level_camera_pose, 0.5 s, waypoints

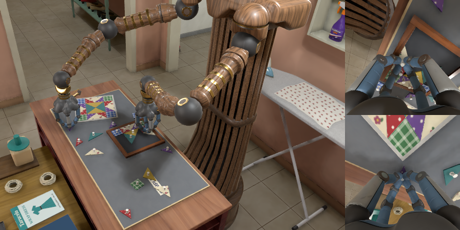R -491 1163 1400, 0 100 0, 32 0 -95, 6, tips 0 -13 179, 13 0 178, 0 13 179, -12 0 179. L -68 1157 1387, 1 100 0, 32 -1 -95, 15, tips 0 17 178, 17 0 178, 0 -17 178, -17 1 178. Base. Camera 2078, 3 61 79, 100 -6 0
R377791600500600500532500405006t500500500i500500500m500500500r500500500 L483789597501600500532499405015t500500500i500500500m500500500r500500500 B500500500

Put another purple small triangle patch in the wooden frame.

R377788600500600500532500405000t500510493i484500490m500484490r516500491 L483786597501600500532499405017i500500501m500499500r499500500
